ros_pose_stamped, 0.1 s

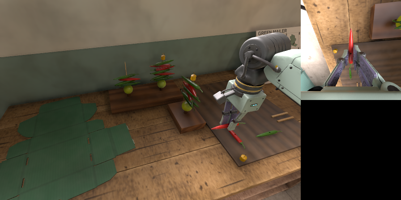R 595 -200 983, 2 -5 -100, 94 33 0, 12. Base. Camera 240 12 1356, 75 11 -65, 15 -99 0
pose: {position: {x: 0.5952, y: -0.2001, z: 0.9830}, orientation: {x: 0.578, y: 0.816, z: -0.014, w: 0.024}}
gripper: {position: 0.0119}
base: {forward: 0.0000, left: 0.0000, turn_left: 0.000}

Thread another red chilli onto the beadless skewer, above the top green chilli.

pose: {position: {x: 0.5770, y: -0.1391, z: 0.9930}, orientation: {x: 0.578, y: 0.816, z: -0.012, w: 0.017}}
gripper: {position: 0.0091}
base: {forward: 0.0000, left: -0.0001, turn_left: 0.000}
